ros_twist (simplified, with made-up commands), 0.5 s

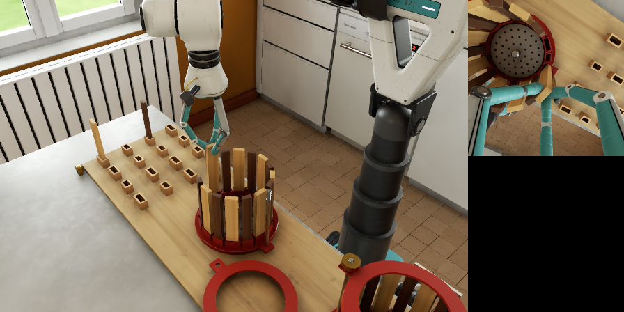R 499 -146 1081, -1 0 -100, 0 -100 0, 4, tips 0 -12 199, 1 6 197, -6 4 198. Base. Camera 906 454 1635, -48 -61 -62, -78 63 -2

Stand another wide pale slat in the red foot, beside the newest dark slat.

twist: {linear: {x: -0.001, y: 0.002, z: -0.007}, angular: {x: 0.04, y: 0.02, z: 0.38}}
gripper: {position: 0.036}
thumb: {thumb_x: 0.000, thumb_y: 0.000, thumb_z: 0.000}
index: {index_x: 0.000, index_y: 0.000, index_z: 0.000}
middle: {middle_x: 0.000, middle_y: 0.000, middle_z: 0.000}
cmd_vel: {linear: {x: 0.000, y: 0.000}, angular: {z: 0.000}}
